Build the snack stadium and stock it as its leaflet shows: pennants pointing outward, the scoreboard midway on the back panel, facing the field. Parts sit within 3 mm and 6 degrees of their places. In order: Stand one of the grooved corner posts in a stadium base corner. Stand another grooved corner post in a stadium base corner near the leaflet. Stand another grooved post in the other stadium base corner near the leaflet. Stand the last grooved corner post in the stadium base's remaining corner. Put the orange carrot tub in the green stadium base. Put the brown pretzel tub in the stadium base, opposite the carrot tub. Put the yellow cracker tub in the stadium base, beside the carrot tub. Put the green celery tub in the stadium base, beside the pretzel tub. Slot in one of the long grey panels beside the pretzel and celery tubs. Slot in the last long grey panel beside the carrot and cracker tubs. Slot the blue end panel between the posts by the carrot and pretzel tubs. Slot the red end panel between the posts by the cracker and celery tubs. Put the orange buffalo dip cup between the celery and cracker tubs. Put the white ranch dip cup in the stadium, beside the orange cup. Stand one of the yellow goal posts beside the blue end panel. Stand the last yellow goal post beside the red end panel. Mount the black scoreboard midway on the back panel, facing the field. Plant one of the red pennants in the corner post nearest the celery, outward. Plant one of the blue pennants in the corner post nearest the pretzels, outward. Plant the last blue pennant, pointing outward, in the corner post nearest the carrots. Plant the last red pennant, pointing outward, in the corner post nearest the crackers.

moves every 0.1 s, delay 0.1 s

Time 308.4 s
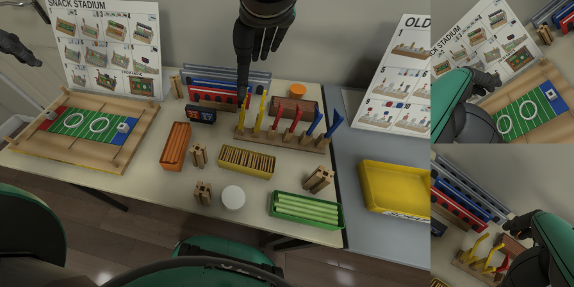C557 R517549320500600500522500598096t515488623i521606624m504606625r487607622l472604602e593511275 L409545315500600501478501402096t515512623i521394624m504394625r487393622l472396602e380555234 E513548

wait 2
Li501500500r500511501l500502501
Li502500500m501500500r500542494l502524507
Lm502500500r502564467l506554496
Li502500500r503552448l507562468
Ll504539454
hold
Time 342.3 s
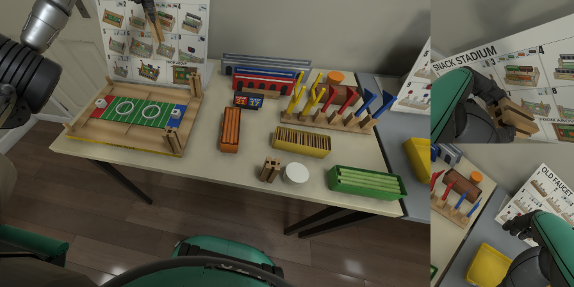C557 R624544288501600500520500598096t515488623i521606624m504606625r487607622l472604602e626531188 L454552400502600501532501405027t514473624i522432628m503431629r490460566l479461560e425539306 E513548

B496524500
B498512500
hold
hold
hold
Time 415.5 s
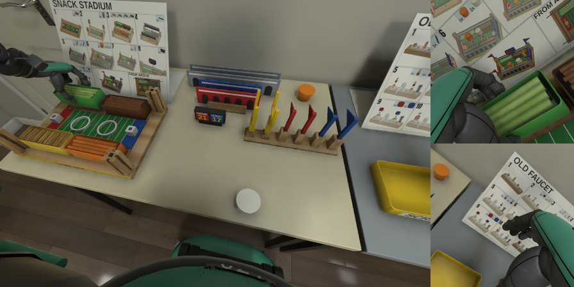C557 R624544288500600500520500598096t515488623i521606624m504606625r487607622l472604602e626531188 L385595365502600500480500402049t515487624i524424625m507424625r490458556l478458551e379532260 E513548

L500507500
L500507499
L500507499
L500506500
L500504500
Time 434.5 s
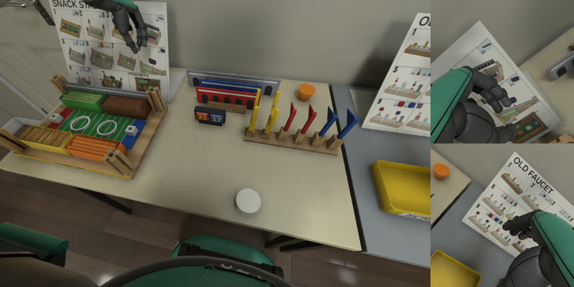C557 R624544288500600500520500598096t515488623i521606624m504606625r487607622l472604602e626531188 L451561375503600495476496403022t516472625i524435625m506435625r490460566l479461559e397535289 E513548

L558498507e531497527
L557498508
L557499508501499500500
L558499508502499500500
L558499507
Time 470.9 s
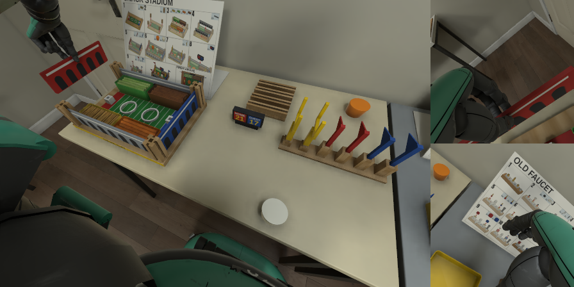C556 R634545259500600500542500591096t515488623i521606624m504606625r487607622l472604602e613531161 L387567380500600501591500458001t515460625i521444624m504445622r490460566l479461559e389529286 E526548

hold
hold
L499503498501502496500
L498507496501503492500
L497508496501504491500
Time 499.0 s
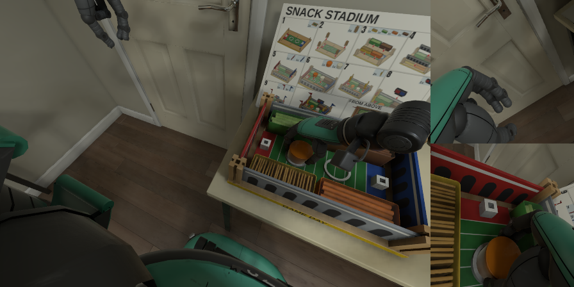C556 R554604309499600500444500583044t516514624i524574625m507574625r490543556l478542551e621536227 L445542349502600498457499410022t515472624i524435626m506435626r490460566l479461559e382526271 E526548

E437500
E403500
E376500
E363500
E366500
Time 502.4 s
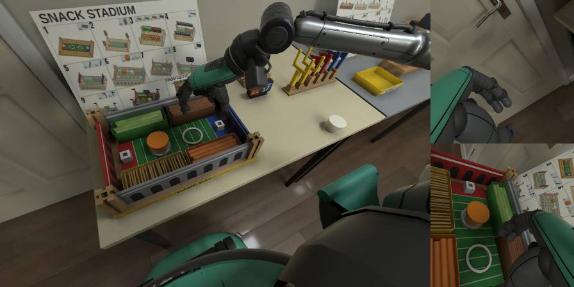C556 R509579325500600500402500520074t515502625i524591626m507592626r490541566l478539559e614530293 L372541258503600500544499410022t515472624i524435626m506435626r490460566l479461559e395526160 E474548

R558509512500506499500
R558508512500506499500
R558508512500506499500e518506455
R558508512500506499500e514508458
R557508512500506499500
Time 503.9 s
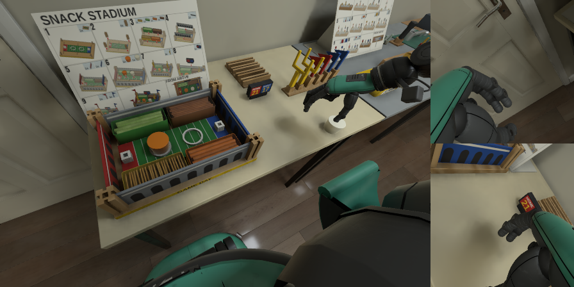C556 R594591342501600500413500549074t515502625i524591626m507592626r490541566l478539559e627537251 L372541258503600500544499410022t515472624i524435626m506435626r490460566l479461559e395526160 E474548

R552512511500506499500
R536518508
R519520504501502499500
R506516501
hold
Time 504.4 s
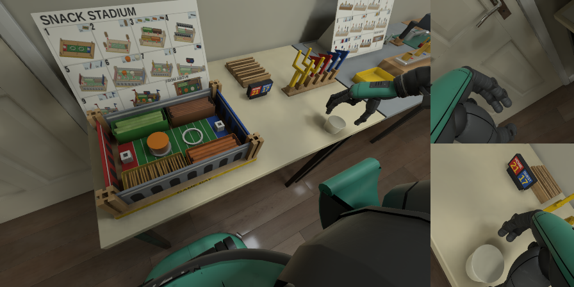C556 R616600346501600501417501556074t515502625i524591626m507592626r490541566l478539559e627538255 L372541258503600500544499410022t515472624i524435626m506435626r490460566l479461559e395526160 E474548

R499500500500500500500
hold
R500500500
R500502500
R499509500499500500500
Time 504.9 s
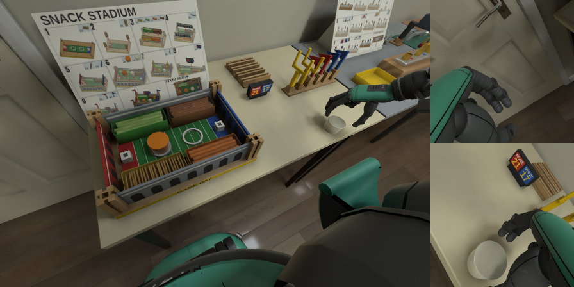C556 R616601346501600501417501556074t515502625i524591626m507592626r490541566l478539559e627538255 L372541258503600500544499410022t515472624i524435626m506435626r490460566l479461559e395526160 E474548

R498517500
R498521500
R499520500
R500512500
R500505500
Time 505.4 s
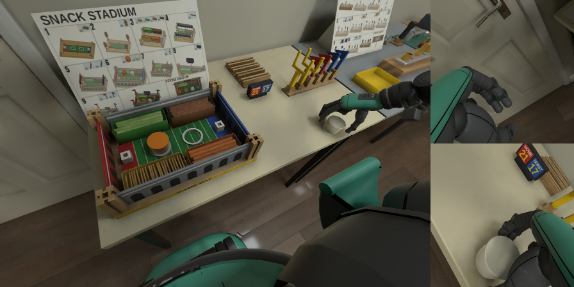C556 R615610346501600500417501556074t515502625i524591626m507592626r490541566l478539559e626539257 L372541258503600500544499410022t515472624i524435626m506435626r490460566l479461559e395526160 E474548

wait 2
Rt500502500i500498500m500497500
Rt500504500i500496500m500495500
Rt500504500i500496500
Rt500504500i500495500m500495500
Rt500504500i500495500m500495500
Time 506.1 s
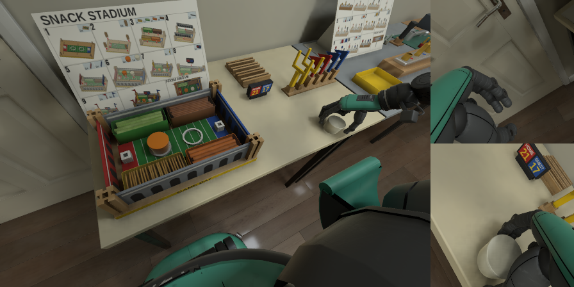C556 R615610346501600500417501556068t515505625i524588626m507588626r490541566l478539559e626539257 L372541258503600500544499410022t515472624i524435626m506435626r490460566l479461559e395526160 E474548

Rt500504500i500495500m500495500
Rt500504500i500495500m500495500
Rt500504500i500495500m500495500
Rt500504500i500495500m500494500
Rt500504500i500495500m500494500
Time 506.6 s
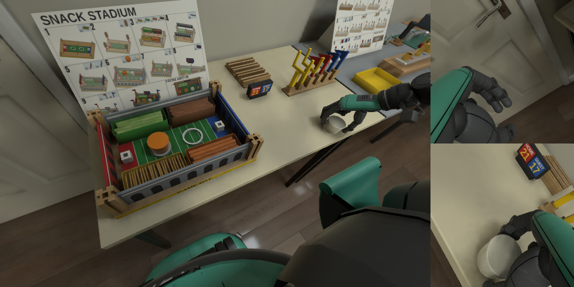C556 R615610346501600500417501556053t515511625i524580626m507580626r490541566l478539559e627539257 L372541258503600500544499410022t515472624i524435626m506435626r490460566l479461559e395526160 E474548

Rt500504500i500495500m500494500
Rt500504500i500495500m500494500
Rt500501500i500499500m500499500
Rt500507499i499498499m500497498r500500499
Rt501513498i499495499m499495498r500500497l501500497
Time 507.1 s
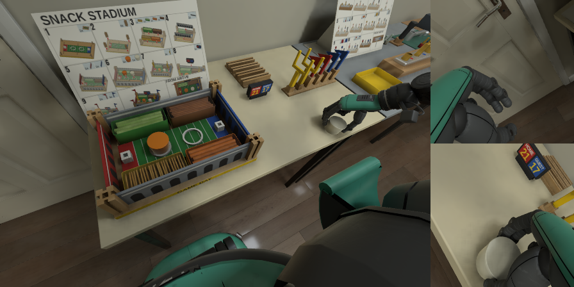C556 R615610346501600500417501556047t515513625i524575626m507574626r490541566l478539559e627539257 L372541258503600500544499410022t515472624i524435626m506435626r490460566l479461559e395526160 E474548

Rt501516498i499493499m499493498
R500497500t501514498r500500497
R499487500t500515498i499491499m500491498r500500497l501501497
R496477499
R484471497500498500500r500500497
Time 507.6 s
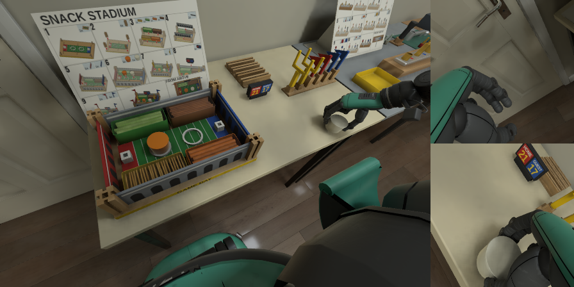C556 R615607346501600500417501556044t515515624i524575625m506574625r490540562l479540555e626539257 L372541258503600500544499410022t515472624i524435626m506435626r490460566l479461559e394526160 E474548

R470471495500496500500m500492498r500500497l500500498
R457476493500494500500e501499493
R450482491499494501500r500501497l500500498e500500496 Le500500500
R447486491499493501500e500498501
R446489491499493500500e500498504
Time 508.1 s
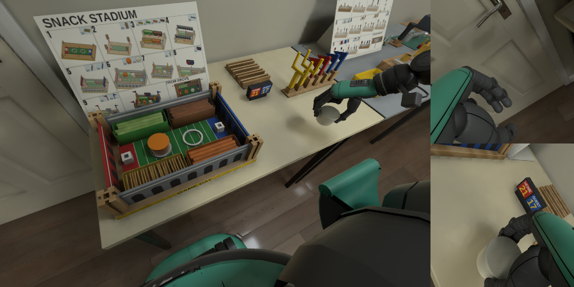C556 R594595343501600500412501548044t515515624i524574626m506574625r491541557l479540552e627537254 L372542258503600500544499410022t515472624i524435626m506435626r490460566l479461559e394526160 E474548

R445485492500493500500r499501499l500501499
R446485491500493501500
R447486491500493501500
R447486491500494501500r500501499l500501500
R446487491500494501500
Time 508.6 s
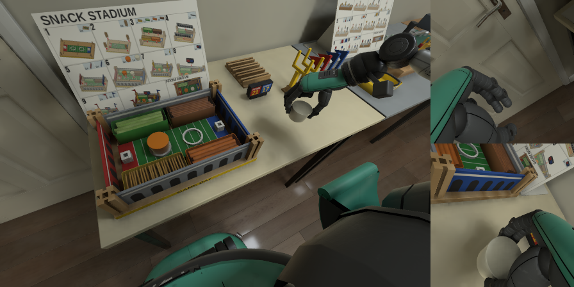C556 R569588339501600500408501538044t515515624i524574626m506574625r490542556l478541551e627535257 L372541258503600500544499410022t515472624i524435626m506435626r490460566l479461559e395526160 E474548

R446486491500493501500e496499525
R447486491500493500500e494499529
R447486491500493500500e492497533
R447486491500493500500e489495536
R446486491500493501500
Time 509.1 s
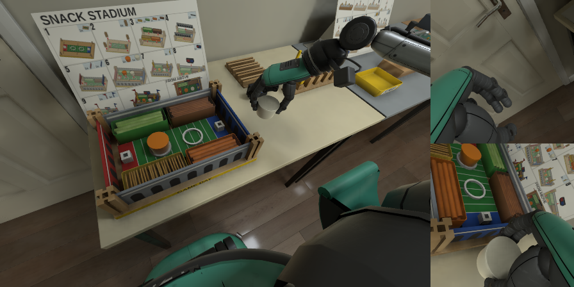C556 R539581335502600500403502526044t515515624i524574626m506574625r490543556l478542551e623533275 L372541258503600500544499410022t515472624i524435626m506435626r490460566l479461559e395526160 E474548

R446486491500494501500
R446486491500494501500
R447486491500493500500
R447487491500493500500
R448492491500493501500
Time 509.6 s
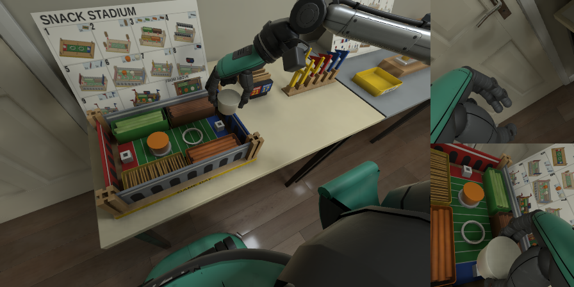C556 R514574331502600500401502515044t515515624i524574626m506574625r490543556l478542551e614529292 L372541258503600500544499410022t515472624i524435626m506435626r490460566l479461559e395526160 E474548

R451499492500494501500
R464516494500496501500e475498524
R478532497500498501500e484502514
R492543498500499501500e493507506
R499544499
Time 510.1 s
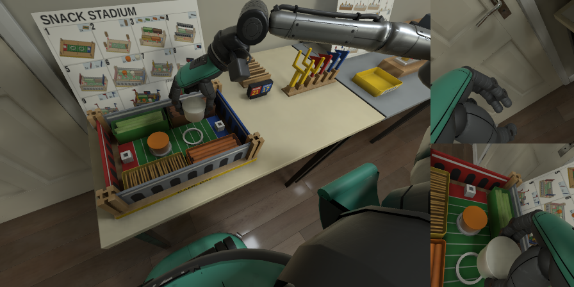C556 R495584328501600500400501507044t515515624i524574626m506574625r490543556l478542551e599529308 L372541258503600500544499410022t515472624i524435626m506435626r490460566l479461559e395526160 E474548

R502539500
R501529501
R501517500
hold
hold
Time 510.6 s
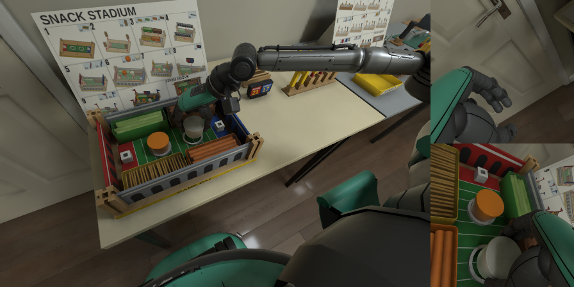C556 R495597328501600500400501507044t515515624i524574626m506574625r490543556l478542551e599532308 L372541258503600500544499410022t515472624i524435626m506435626r490460566l479461559e395526160 E474548

R500499500
hold
R498504501
R496507502
R496509502499500500500
R498508502
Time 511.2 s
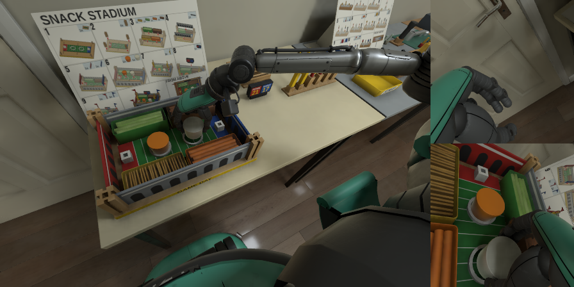C556 R494599328501600500400501507044t515515624i524574626m506574625r490543556l478542551e597533310 L372541258503600500544499410022t515472624i524435626m506435626r490460566l479461559e395526160 E474548

R499508500
R500507500
R500507500
R501507500
R500505499
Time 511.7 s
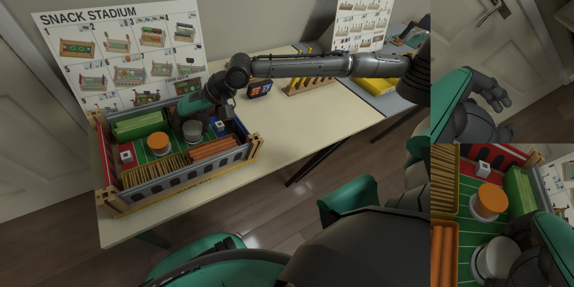C556 R494603329501600499400501507044t515515624i524574626m506574625r490543556l478542551e596534310 L372541258503600500544499410022t515472624i524435626m506435626r490460566l479461559e395526160 E474548

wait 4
R500500500t500511499i500494499m500494499
Rt500504500i500498500m500498500
Rt500499500i500501500m500501500
Rt500499500i500502500m500501500
R500499500t500498500i500502500m500502500
R500496500t500498500i500502500m500502500
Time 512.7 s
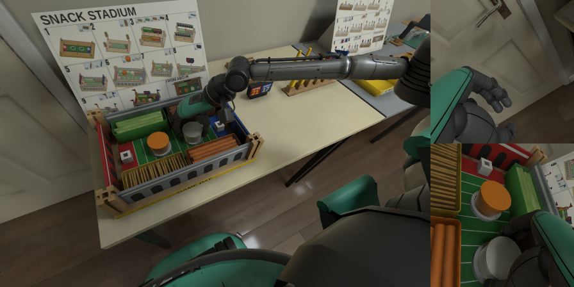C556 R494604329501600499400501507048t515513625i524576626m506575626r490543556l478542551e596534310 L372541258503600500544499410022t515472624i524435626m506435626r490460566l479461559e395526160 E474548

R500489500t500495500i500507500m500507500r500499501l500499501
R501482500t500491500i500512500m500512500r500497503l500500503
R501478500t500490500i500513500m500514500r500498506l500499503
R500479500t500494500r500499504l501497504
R500487500r500500503l501498505
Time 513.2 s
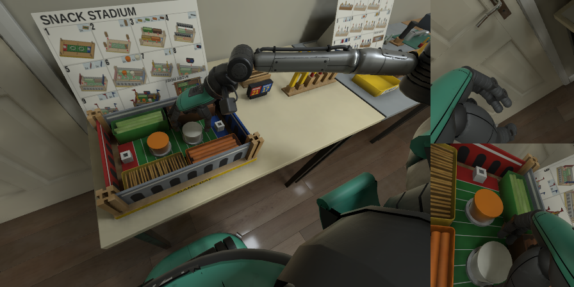C556 R494597329501600499400501507071t515503625i524589626m506589626r490540560l478541554e597533309 L372541258503600500544499410022t515472624i524435626m506435626r490460566l479461559e395526160 E474548

R500495500r500500502l500500503
Rr500500502l500501503
Rr500500502l500500502
Rr500500502
Rt501499500i499503500m500494498
Rt500494500i496507500m499477491
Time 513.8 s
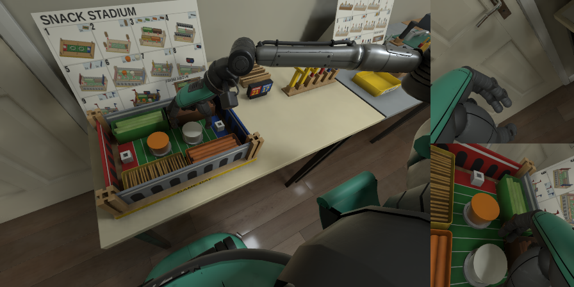C556 R494594329501600499400501507074t515502625i524592626m506590625r490540565l478539559e597532309 L372541258503600500544499410022t515472624i524435626m506435626r490460566l479461559e395526160 E474548

Rt500489499i493511499m499457470r500500501
Rt500488499i493511498m500460455
Rt500491498i495507498r500500501
hold
Rt500499500m501498493
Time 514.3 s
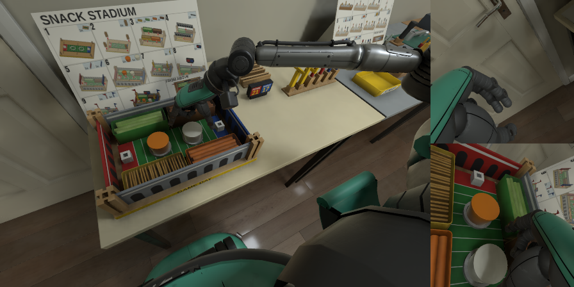C556 R494594329501600499400501507072t515488623i516605624m506544580r490540565l478539559e597532309 L372541258503600500544499410022t515472624i524435626m506435626r490460566l479461559e395526160 E474548

Rm500500495
hold
hold
hold
R501498500t500503501i500497501
R503488502t500507502i499492502e503494498
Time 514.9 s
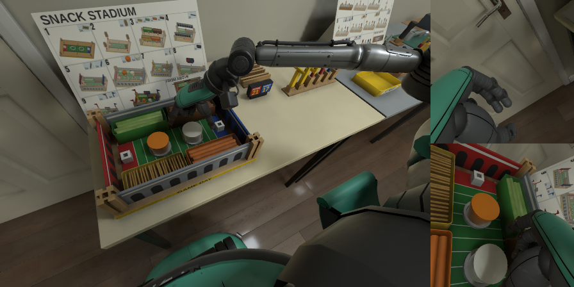C556 R494594329501600499400501507071t515488623i515605624m506543574r490540566l478539559e598532309 L372541258503600500544499410022t515472624i524435626m506435626r490460566l479461559e395526160 E474548

R507478505500502500500t500512503i500488503m500500498r500500499l501500499e507491495
R520474514500506500500t500504501i500495501m501500500r500500501l501500500
R533479522500509500500t500506501i500493501m500500499r500500499l500500499
R542484528500512500500t500497499i500504499m500500501r500500501l500500501
R545489530500513499500
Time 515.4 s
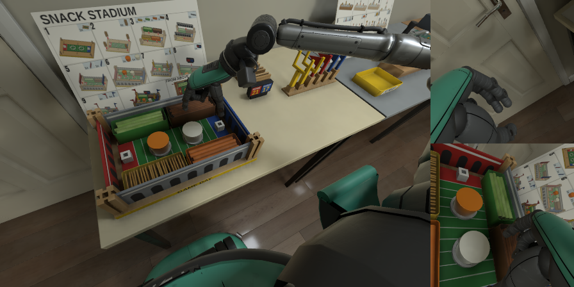C556 R506584337500600499402500519056t515498625i515594626m506543573r490540565l479539559e606530302 L372541258503600500544499410022t515472624i524435626m506435626r490460566l479461559e395526160 E474548

R546490531500513499500
R546491531500513499500
R546491531500513499500
R546491531500513499500
R546491531501513500500
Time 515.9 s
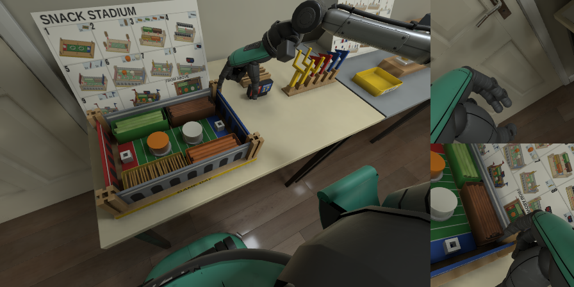C556 R530579352501600499409501541062t515494625i515599625m506543574r490540566l479539560e615530291 L372541258503600500544499410022t515472624i524435626m506435626r490460566l479461559e395526160 E474548

R546491531501513500500
R546491531500513499500
R545491531500513499500
R545490531501513499500
R546490531501513499500
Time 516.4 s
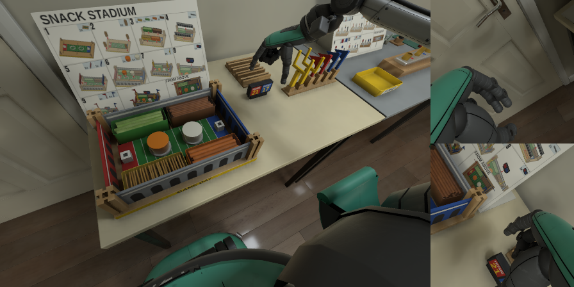C556 R553575368501600499421501561062t515494625i515599625m506543574r490540566l479539560e618530286 L372541258503600500544499410022t515472624i524435626m506435626r490460566l479461559e395526160 E474548

R546490531500514500500
R546491531500514500500
R545491531501513499500
R545491530501513499500
R545491530501513499500
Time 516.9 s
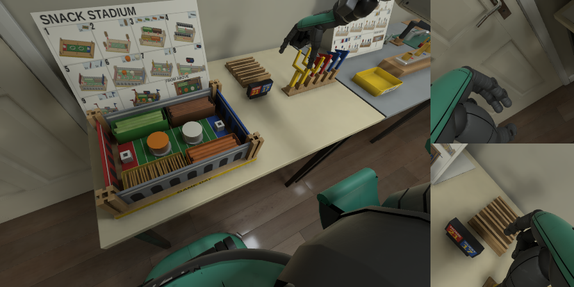C556 R577570383501600499437501578062t515494625i515599625m506543574r490540566l479539560e617530288 L372541258503600500544499410022t515472624i524435626m506435626r490460566l479461559e395526160 E474548

R546491531501513499500
R545491531500513499500
R542494529500512499500e489495517
R530504521501509499500e492496512
R517513511501505499500e497499505
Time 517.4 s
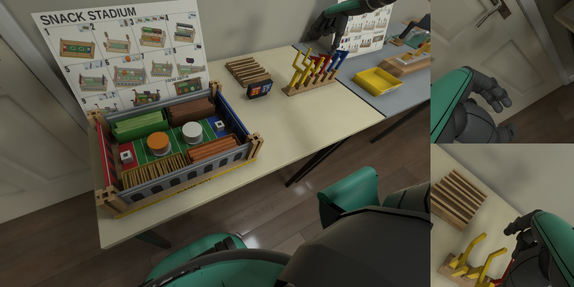C556 R597567397501600499454502589062t515494625i515599625m506543574r490540566l479539560e613529294 L372541258503600500544499410022t515472624i524435626m506435626r490460566l479461559e395526160 E474548

R506513504e499501501
hold
R499499501501500500500
hold
R500501500
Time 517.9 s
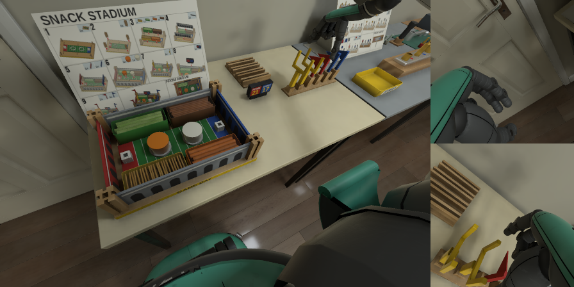C556 R600571399502600500456501590062t515494625i515599625m506543574r490540566l479539560e612528296 L372541258503600500544499410022t515472624i524435626m506435626r490460566l479461559e395526160 E474548

R499507501
R497513502500500501500
R498516502
R499515501
R500509500
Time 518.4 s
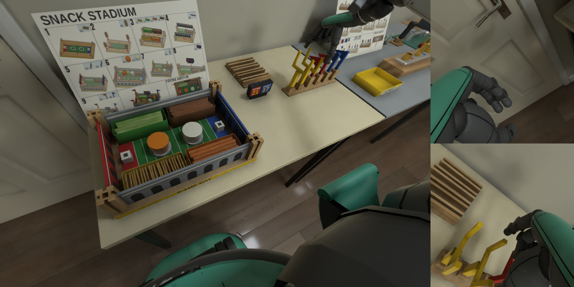C556 R599576399501600500456501590062t515494625i515599625m506543574r490540566l479539560e611529296 L372541258503600500544499410022t515472624i524435626m506435626r490460566l479461559e395526160 E474548

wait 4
R500500500t500502500i500497500
Rt500504500i500495500
Rt500504500i500495500
Rt500504500i500495500
Rt500504500i500495500
Rt500504500i500495500
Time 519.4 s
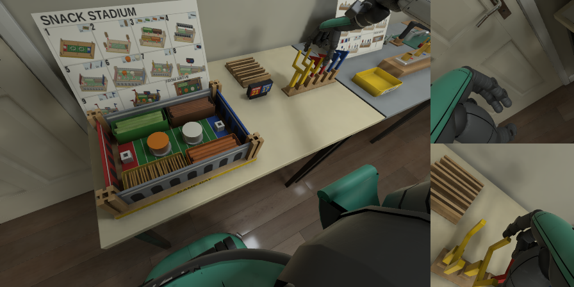C556 R599578399501600500456501590054t515499625i515592625m506543574r490540566l479539560e611530296 L372541258503600500544499410022t515472624i524435626m506435626r490460566l479461559e395526160 E474548

Rt500504500i500495500
Rt500503500i500495500
Rt500503500i500495500
Rt500502500i500497500l500500499
Rt500507500i500493500m500500498r500501498l500500498
Rt500512500i500489500m500500497r500500497l501500497
R500498500m500500497r500500497
R500489500t500513500i501487500m500500497r500500497l501501497
